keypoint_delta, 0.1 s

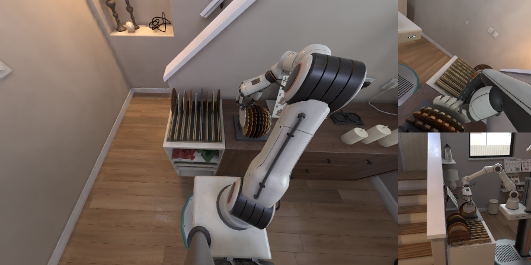R 275 589 564, 3 100 1, -100 3 4, 0, tips 21 56 177, 34 77 178, 9 77 178, -15 61 80, -31 60 72. Base. Camera 811, 0 84 54, 100 0 0

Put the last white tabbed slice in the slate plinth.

R501529499501500503501500503t502514496i498493497m499493496r500500500l501500500
